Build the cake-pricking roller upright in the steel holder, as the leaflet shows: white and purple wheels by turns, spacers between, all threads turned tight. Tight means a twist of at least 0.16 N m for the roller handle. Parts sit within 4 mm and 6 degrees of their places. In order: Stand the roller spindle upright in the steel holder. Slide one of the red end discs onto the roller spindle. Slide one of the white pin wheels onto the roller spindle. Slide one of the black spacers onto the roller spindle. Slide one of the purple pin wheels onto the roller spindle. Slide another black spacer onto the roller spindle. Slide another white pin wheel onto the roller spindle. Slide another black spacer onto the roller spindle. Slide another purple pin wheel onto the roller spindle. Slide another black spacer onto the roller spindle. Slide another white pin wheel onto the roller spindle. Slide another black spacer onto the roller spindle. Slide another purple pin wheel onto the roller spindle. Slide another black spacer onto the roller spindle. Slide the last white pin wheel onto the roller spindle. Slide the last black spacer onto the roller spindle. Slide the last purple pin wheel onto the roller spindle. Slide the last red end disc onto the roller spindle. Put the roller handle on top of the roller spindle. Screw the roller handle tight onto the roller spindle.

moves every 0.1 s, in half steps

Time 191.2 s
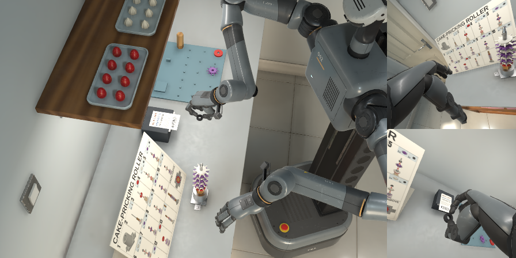C557 R513855496500600500412500547007t517529608i525561609m506544568r487541561e541780571 L540849397500600500596500527096t517513622i529394623m506393625r482393621e649788374

R511462401499484502500
R511462401500484500500
R511462398498484499500
R511462398498484499500t501503499i500496498e498486419
R509464404500484500500m500500499r500500499
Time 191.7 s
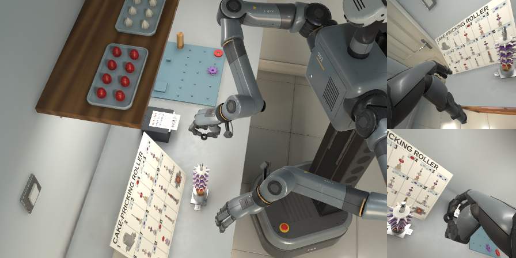C557 R516845468500600500406500534007t517529608i525561609m506544568r487541561e538778550 L540849397500600500596500527096t517513622i529394623m506393625r482393621e649788374

R503474415499488502500t501504499m500500498
R498486429499492502500i499495497m500500497r500501498
R492494444r500501498
R488500459t501505498i499494498m500501498r500501498
R492502477i499495498
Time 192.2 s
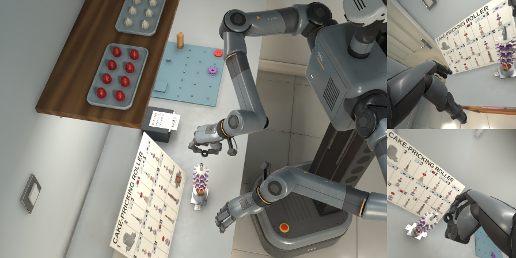C557 R515841450500600500404500528008t517528608i525560609m506544565r487542558e540779534 L540849397500600500596500527096t517513622i529394623m506393625r482393621e649788374

Rt501504499i499497499
Rm500499502r500499502
Rm500499503
Rr500499502
hold
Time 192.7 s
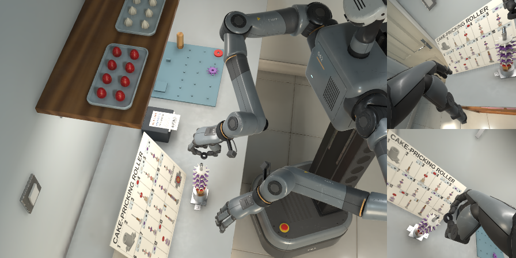C557 R514841449499600500404499528007t517528608i525560609m506544567r487541559e540779533 L540849397500600500596500527096t517513622i529394623m506393625r482393621e649788374

R496500492500500497500
R489502482498500493500
R487510478496500492500
R492518484
R496522492500500497500
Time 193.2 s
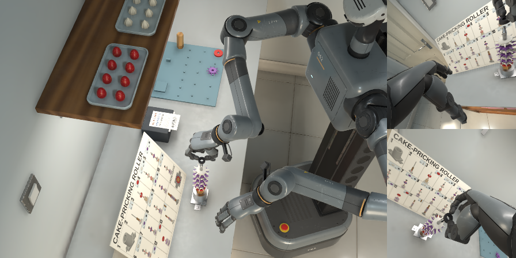C557 R512843445504600498404504528007t517528608i525560609m506544567r487541560e541781530 L540849397500600500596500527096t517513622i529394623m506393625r482393621e649788374

R500524497e502502494
R500526500e501504496
R502524501
R502528501
R500528500
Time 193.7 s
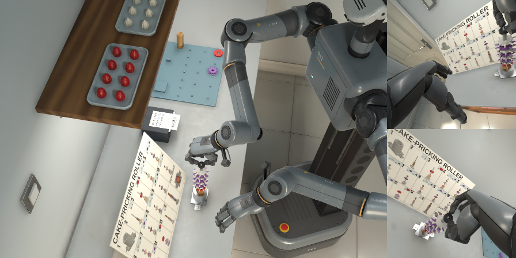C557 R512850445504600498404505528007t517528608i525560609m506544567r487541560e541783529 L540849397500600500596500527096t517513622i529394623m506393625r482393621e649788374

R500528500
R500526500
R500518500t501502499i500499499m500500501r500500501
R500508500t500501500i500499500m500500499r500500499
R500504500t500499500i500501500m500500499r500500499
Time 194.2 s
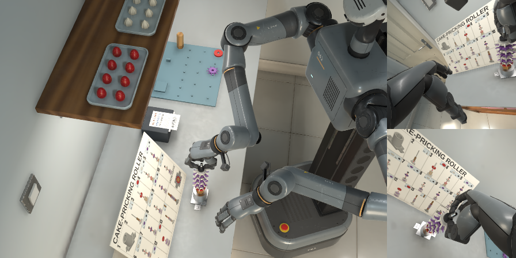C557 R512856445504600498404505527007t517528608i525560609m506544568r487541560e541786528 L540849397500600500596500527096t517513622i529394623m506393625r482393621e649788374

Rt500498500i500502500r500500499
Rt500497500i500503500
Rt500493500i501509500m500500504r500499504
Rt500496500m500500506r500499505
Rm500500506r500500505
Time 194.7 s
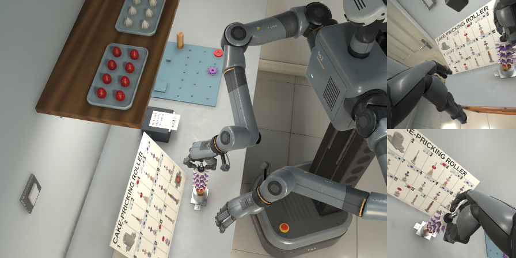C557 R512856445504600498404505527017t517523608i526568609m506544570r487540563e541787528 L540849397500600500596500527096t517513622i529394623m506393625r482393621e649788374

R500498503i500501500m500500504r500500504
R503488510
R506474519
R512474544
R518482573t500499500i500501500e486476569
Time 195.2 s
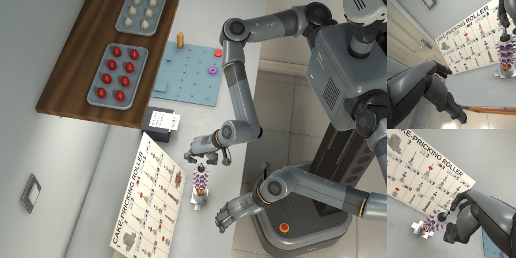C557 R514852449504600498404505527017t517523608i526570609m506544574r487540566e539784534 L540850396500600500596500527096t517513622i529394623m506393625r482393621e649788374

R515498591500504500500t500495500i500505500
R506510599502508501500
R499522604503512500500
R494532608503512500500e501502588
R491534606502512501500e507500588
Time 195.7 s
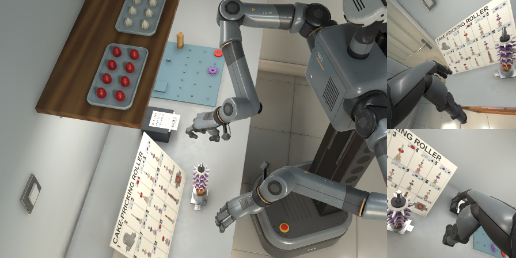C557 R515856476503600498406504534025t517518608i526574609m506544574r487540566e538783557 L540849397500600500596500527096t517513622i529394623m506393625r482393621e650788374

R490534607502514501500e512502584
R491534608502516501500e517506580
R491532608500514500500e524502578
R493534607501514498500e528500576
R491534608503514500500e532502574
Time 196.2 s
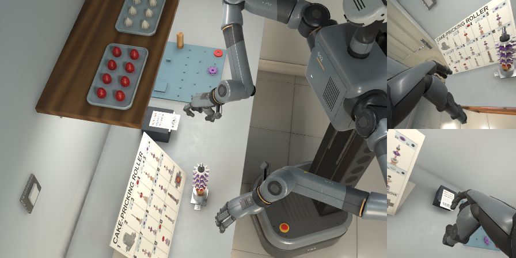C557 R513865505503600498412503547025t517518608i526574609m506544574r487540566e543783580 L540850397500600500596500527096t517513622i529394623m506393625r482393621e650788374

R492532604502514501500e535498574
R494532605502514501500
R500532607502512501500
R504532608502512501500
R510530607502514501500
